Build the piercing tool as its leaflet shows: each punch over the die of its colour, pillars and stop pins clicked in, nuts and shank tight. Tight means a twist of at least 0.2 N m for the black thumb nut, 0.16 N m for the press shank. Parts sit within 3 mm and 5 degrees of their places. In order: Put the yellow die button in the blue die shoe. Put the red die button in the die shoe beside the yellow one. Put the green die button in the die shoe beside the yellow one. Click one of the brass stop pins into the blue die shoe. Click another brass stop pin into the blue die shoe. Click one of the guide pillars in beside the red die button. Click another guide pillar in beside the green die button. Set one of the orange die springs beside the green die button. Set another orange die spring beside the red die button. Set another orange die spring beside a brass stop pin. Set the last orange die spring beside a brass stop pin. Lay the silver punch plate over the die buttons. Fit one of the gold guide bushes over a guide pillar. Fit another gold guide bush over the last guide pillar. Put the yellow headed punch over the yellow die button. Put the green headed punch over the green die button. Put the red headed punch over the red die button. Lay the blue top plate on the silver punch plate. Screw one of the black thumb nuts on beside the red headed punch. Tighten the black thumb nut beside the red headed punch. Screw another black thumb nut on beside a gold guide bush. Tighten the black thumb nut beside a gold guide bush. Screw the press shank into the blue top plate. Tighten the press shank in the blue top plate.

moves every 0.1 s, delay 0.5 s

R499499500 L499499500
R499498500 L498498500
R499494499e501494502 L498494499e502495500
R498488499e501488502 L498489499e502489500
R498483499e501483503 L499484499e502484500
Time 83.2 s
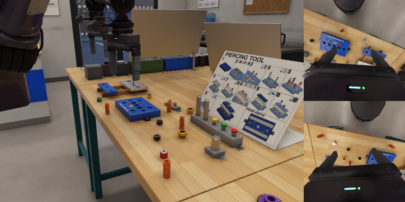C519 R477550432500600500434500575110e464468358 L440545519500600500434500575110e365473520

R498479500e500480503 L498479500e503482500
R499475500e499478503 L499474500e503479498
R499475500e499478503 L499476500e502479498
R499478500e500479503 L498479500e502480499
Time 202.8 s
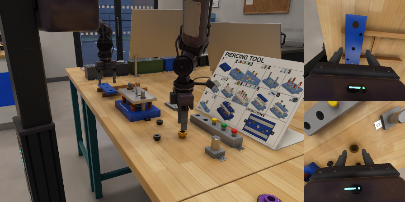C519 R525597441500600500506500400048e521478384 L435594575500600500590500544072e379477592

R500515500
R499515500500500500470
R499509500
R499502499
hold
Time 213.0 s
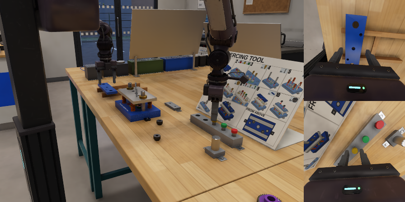C519 R556596451500600499468499405034e531478400 L436594575500600500590500544072e379477592

R500497500
R499488500
R499478500
R498472500
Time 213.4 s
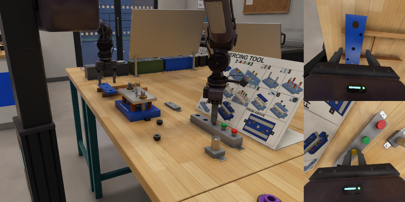C519 R556597451500600500468500405019e531478400 L435594575500600500590500544072e379477592

R495471501
R484475510
R471480520
R459483529
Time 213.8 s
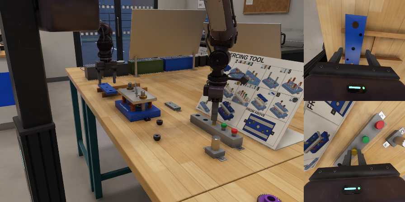C519 R556590451500600500468500405019e530476398 L436594575500600500590500544072e379477592

R449485535
R445486538
R445487539
R445488538e512500544
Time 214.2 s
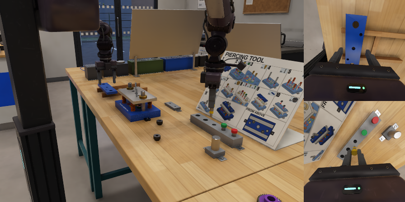C519 R550581456500600500468500405019e529473395 L435594575500600500590500544072e379477592

R445489537e510501551
R445489538e507501557
R444490538e503501561
R445491538e497494567
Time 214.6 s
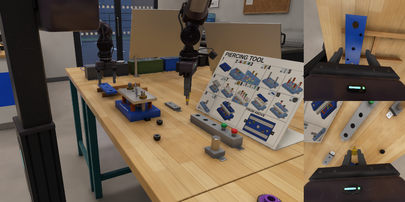C519 R527575472500600500468500405019e533474406 L435594575500600500590500544072e379477592

R446493537e490489570
R453496532e484489562
R463501525e484498546
R478509513e489507526
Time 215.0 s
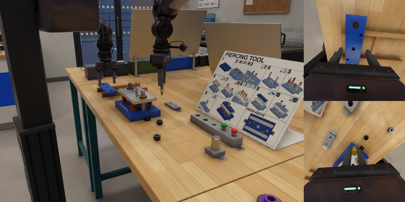C519 R500570492500600500468500405019e536474430 L435594575500600500590500544072e379477592

R492515503
R499510499
R500503498
hold
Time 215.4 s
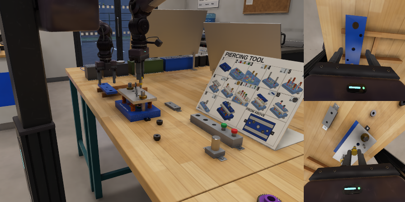C519 R483569504501600499468500405019e530471457 L435594576500600500590500544072e379477592

hold
hold
hold
hold
